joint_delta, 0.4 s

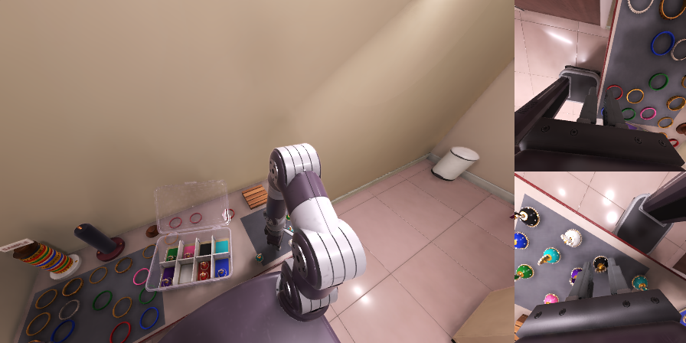R joints 11 2 56 117 -34 11 -19, 252 -252 885, -9 -9 -99, -66 75 -1, 29. L joints 60 2 23 132 0 24 -150, 181 399 990, -1 -1 -100, 100 0 -1, 16. Torso joints 735. Base. Camera 14 -36 1615, 64 -32 -70, -44 -90 0

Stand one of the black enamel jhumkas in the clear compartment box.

R500501484511509503491472 B500500500
